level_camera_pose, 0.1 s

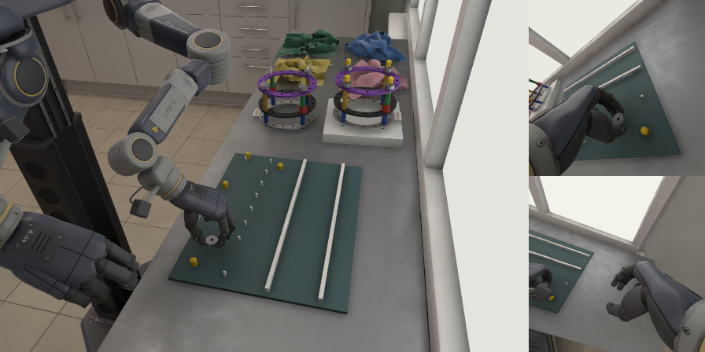R -220 410 333, 11 94 33, 94 0 -33, 32, tips 15 23 125, 24 70 126, 7 70 125, -10 40 66, -21 39 60. L -134 597 559, 0 100 0, -100 0 -1, 18, tips 15 -29 124, 24 -62 125, 6 -63 126, -10 -40 61, -20 -40 54. Base. Camera 641, -3 62 79, 100 4 0
R445602333511594533594500467032t500500500i500500500m500500500r500500500l500500500 L466649390500600500400500499018t500500500i500500500m500500500r500500500l500500500 B500500500

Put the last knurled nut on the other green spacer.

Ri500501500 L467639393500600500400500498004t501487496i499506498m500507498r500500497l500500498
